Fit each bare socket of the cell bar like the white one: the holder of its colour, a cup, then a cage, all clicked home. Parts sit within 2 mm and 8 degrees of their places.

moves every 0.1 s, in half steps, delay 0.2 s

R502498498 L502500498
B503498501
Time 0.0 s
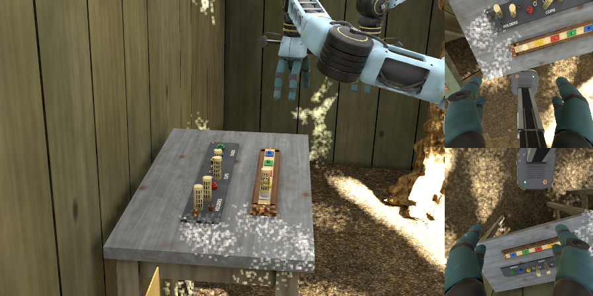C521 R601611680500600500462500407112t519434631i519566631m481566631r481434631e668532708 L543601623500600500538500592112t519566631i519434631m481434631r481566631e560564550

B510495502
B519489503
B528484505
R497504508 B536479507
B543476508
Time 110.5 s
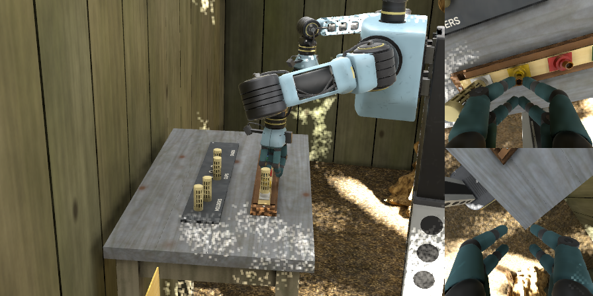C521 R570642768500600500433500574034t518475631i519525631m481525631r481474631e646582777 L536669653500600499538501593008t519512630i519488631m481494630r481506630e522595581

L500502498
L500506498
L500508498498500502500
L502508498
L502508498
L502510498500500500500
L502510498
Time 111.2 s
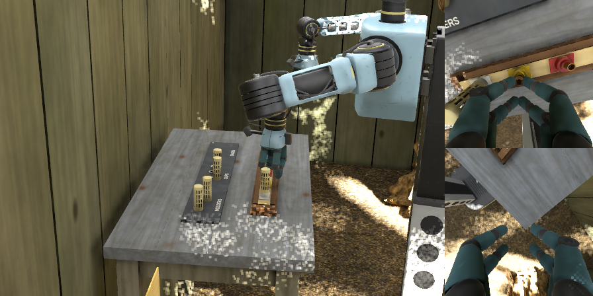C521 R570642768500600500433500574034t518475631i519525631m481525631r481474631e646582777 L535670653499600499538502593008t519512630i519488631m481494630r481506630e522596582

L502510498
hold
hold
hold
hold
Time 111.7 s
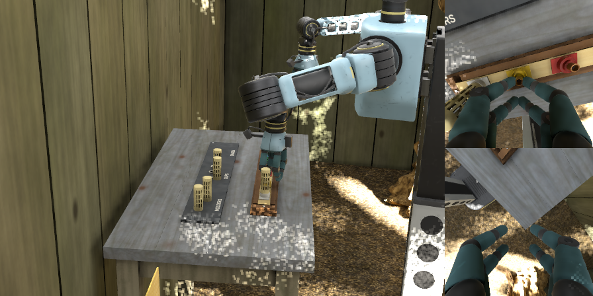C521 R570642768500600500433500574034t518475631i519525631m481525631r481474631e646582777 L536672653499600499538502592008t519512630i519488631m481494630r481506630e522596582

hold
L500500496
hold
L500502496
hold
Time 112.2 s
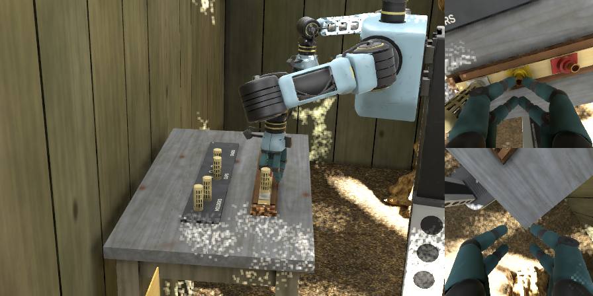C521 R570642768500600500433500574034t518475631i519525631m481525631r481474631e646582777 L536672653499600499538502592007t519512630i519489631m481494630r481506630e522596582

hold
Lt500498500i500504499m500503499r500496499
Lt500499500i500499500m500501500r500501500
Lt500502500i500498500m500498500r500502500
Lt500503500i500496500m500497500r500503500
hold
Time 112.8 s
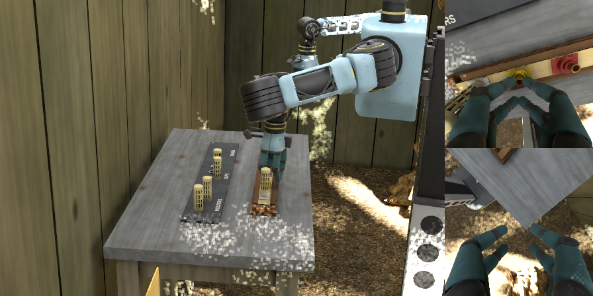C521 R570642768500600500433500574034t518475631i519525631m481525631r481474631e646582777 L535672653499600499538502592008t519512631i519488631m481493631r481506631e522596582

Lt500502500i500499500
hold
L502498498t500502500m500499500
hold
Lt500501500
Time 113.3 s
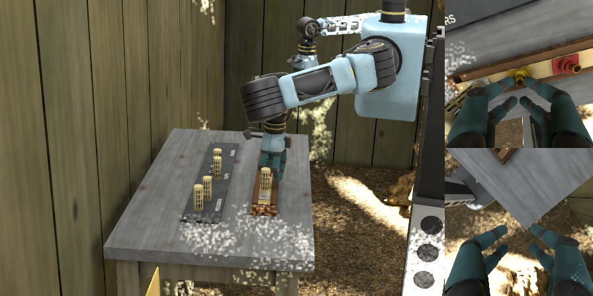C521 R570642768500600500433500574034t518475631i519525631m481525631r481474631e646582777 L535672653499600499538502592015t519516630i519486631m481490631r481509631e522596582

Lt500498500i500499500m500495500r500506500
Lt500498500
L502496498
L502490498502500500500r500503500
L502484498t500501500
L500480498504500500500m500499500
L500480498
